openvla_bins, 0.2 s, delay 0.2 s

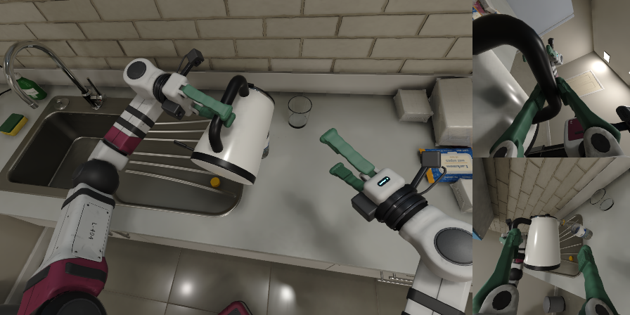R 182 -4 452, -45 -59 67, 43 52 74, 100. L -21 -80 464, 85 43 -31, -18 -31 -93, 14. Camera 741, -12 -50 -86

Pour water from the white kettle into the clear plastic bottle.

128 128 128 128 128 128 255 128 126 128 125 127 129 1
